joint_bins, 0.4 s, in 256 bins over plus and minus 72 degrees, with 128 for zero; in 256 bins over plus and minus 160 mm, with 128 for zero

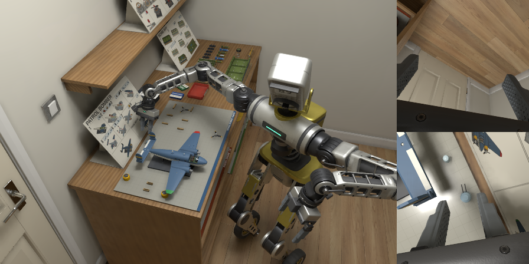R joints 85 99 -94 83 -75 65 -39, 358 -596 103, 33 11 -94, 32 -95 0, 37. L joints -8 107 29 128 111 -76 14, 359 281 271, 29 -17 -94, 50 86 0, 110. Torso joints 388. Base. Camera 951 565 1228, -46 -58 -67, -76 65 -3

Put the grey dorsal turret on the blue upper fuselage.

121 124 119 125 134 113 124 85 128 128 128 128 128 128 128 255 128 128 128 128
